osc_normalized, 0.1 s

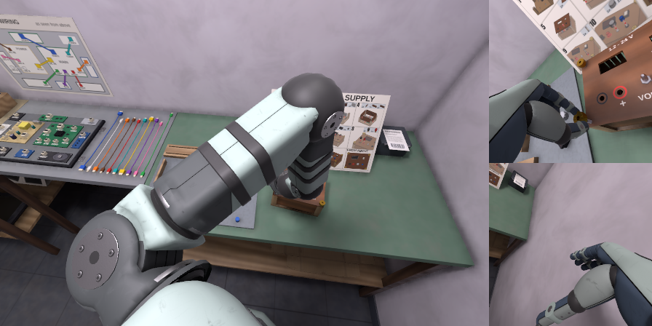R 332 -454 549, 0 0 -100, 100 0 0, 81, tips 13 -10 103, 18 89 104, 3 90 105, -11 90 102. L 473 254 109, 0 1 -100, -54 -84 -1, 6, tips 14 -25 104, 14 -50 106, 5 -38 53, -8 -36 47. Base. Head 43 52. Camera 109 50 763, 45 42 -79, 69 -73 0

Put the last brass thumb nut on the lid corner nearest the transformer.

[0.000, 0.000, 0.000, 0.000, 0.000, 0.000, -1.00, 0.000, 0.000, 0.000, 0.000, 0.000, 0.000, 0.000, 0.000, 0.000, 0.000, 0.000, 0.000, 0.000, 0.000, 0.000, 0.000, 0.000, 0.000, 1.00, 0.000, 0.000, 0.000, 0.000, 0.000, 0.000, 0.000, 0.000, 0.000, 0.000, 0.000, 0.000, 0.000, 0.000, 0.000, 0.000, 0.000]
